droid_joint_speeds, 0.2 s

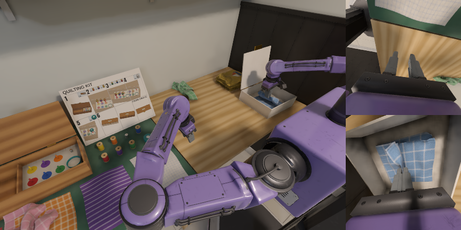R joints 128 76 39 109 -67 -98 65, 447 -436 70, -2 -22 -98, 6 97 -22, 4. L joints 104 79 78 129 -49 -90 -13, 395 227 139, 1 -31 -95, 100 4 0, 30. Torso joints 690. Base. Camera 4 541 717, 64 -38 -67, -53 -85 -2

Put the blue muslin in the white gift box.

[-0.19, -0.28, -0.05, 0.06, -0.17, 0.22, 0.25, 0.96, 0.00, 0.00, 0.00, 0.00, 0.00, 0.00, 0.00, 0.68, 0.000, 0.000, 0.000, 0.00]
